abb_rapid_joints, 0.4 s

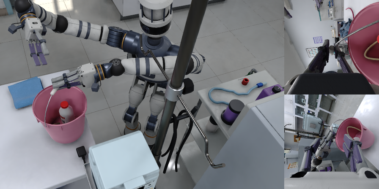R joints 138 61 112 67 -56 -81 -136, 488 -307 1243, 61 70 -37, 2 -48 -88, 70. L joints 149 -1 70 73 -128 -18 -12, 550 -211 1192, 68 -72 -11, 0 14 -99, 14. Torso joints 402. Camera 1047 254 1966, -60 -16 -78, -37 93 8
T_ROB_R: MoveAbsJ [137.8,60.7,111.8,66.8,-55.8,-80.7,-135.6], vmax, fine, tool0;
T_ROB_R: g_MoveTo 69.9;
T_ROB_L: MoveAbsJ [148.6,-0.7,69.7,72.9,-127.6,-17.8,-11.5], vmax, fine, tool0;
T_ROB_L: g_MoveTo 13.5;
Set_torso [402.2];

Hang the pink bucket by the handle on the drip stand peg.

T_ROB_R: MoveAbsJ [137.7,60.6,111.8,66.8,-55.8,-80.6,-135.7], vmax, fine, tool0;
T_ROB_L: MoveAbsJ [158.0,1.9,66.8,75.1,-112.6,-20.6,-17.9], vmax, fine, tool0;
T_ROB_L: g_MoveTo 0.0;
